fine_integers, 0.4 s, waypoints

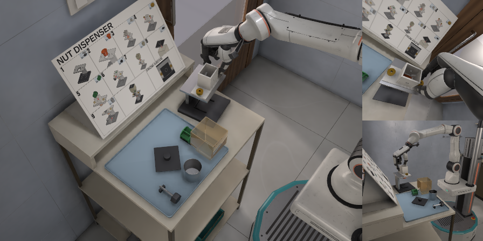R 636 48 162, 0 0 -100, 100 0 0, 6, tips 16 46 177, 25 85 179, 10 63 99, -14 59 88, -31 58 79. Camera 114 838 1138, 38 -45 -81, -76 -65 0
63604,4849,16237,-22192,-22205,54,644,1620,4640,17672,2547,8513,17882,957,6314,9851,-1375,5858,8802,-3079,5817,7889

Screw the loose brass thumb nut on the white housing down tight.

63551,4878,16264,-22195,-22191,77,1198,2351,4173,17595,2142,8957,17833,959,6317,9854,-1384,5855,8740,-3046,5819,7891
